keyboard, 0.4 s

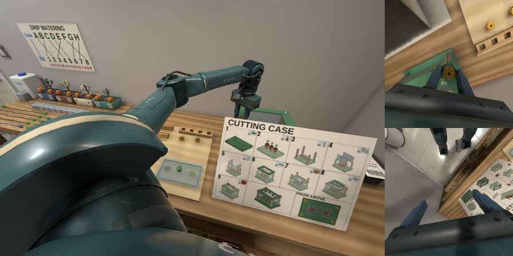R 315 158 -4, 0 100 0, -61 0 80, 110. L 214 371 538, 0 100 0, -58 0 81, 36. Base. Head 53 38. Camera 541, 0 62 78, 100 0 0

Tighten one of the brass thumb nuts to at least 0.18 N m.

L> q43
